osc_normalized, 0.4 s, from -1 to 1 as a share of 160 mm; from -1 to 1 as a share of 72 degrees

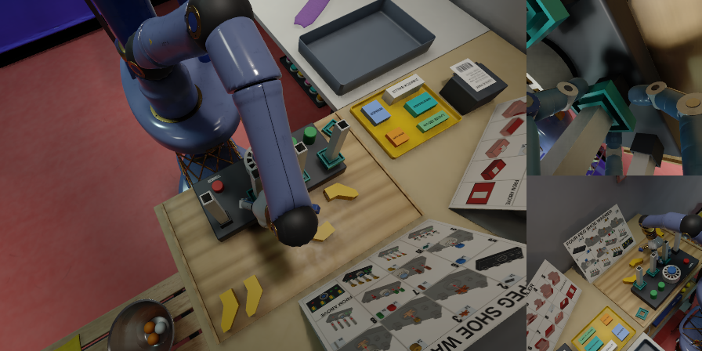R 465 81 90, -49 -1 -87, 46 -85 -25, 50, tips 0 -37 147, 21 12 143, -33 19 147. Base. Camera 660 16 726, -37 14 -92, 48 88 -6

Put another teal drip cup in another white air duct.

[0.000, 0.000, 0.000, 0.000, 0.000, 0.000, 0.27, 0.000, -0.068, 0.015, 0.008, 0.007, 0.001, -0.071, 0.075, 0.023, 0.000, 0.000, 0.000]
